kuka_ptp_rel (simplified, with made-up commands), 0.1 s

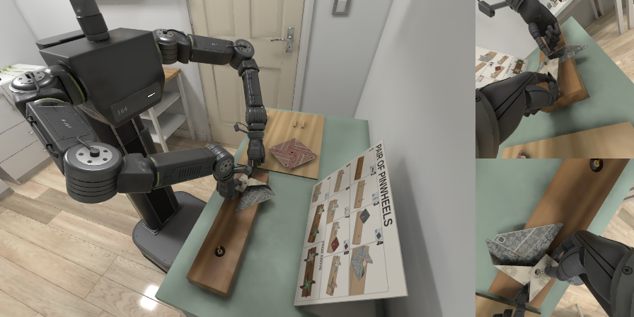R joints 79 19 -109 88 -97 57 -20, 480 31 835, -1 74 -67, 1 -67 -74, 8, tips 13 25 104, 13 55 105, 5 37 62, -8 34 56, -18 33 50. L joints 67 57 -104 103 81 -23 -17, 459 169 810, 2 -4 -100, -49 87 -5, 0, tips 27 -66 80, 24 -92 102, 5 -34 54, -8 -31 49, -18 -31 46. Torso joints 751. Base. Camera 782 -376 1438, -43 60 -67, 84 54 -6

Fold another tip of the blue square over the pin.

R: PTP_REL {A1 0.59, A2 -1.15, A3 -0.51, A4 -0.16, A5 -0.54, A6 1.36, A7 1.30}
R: GRIP(8.0)
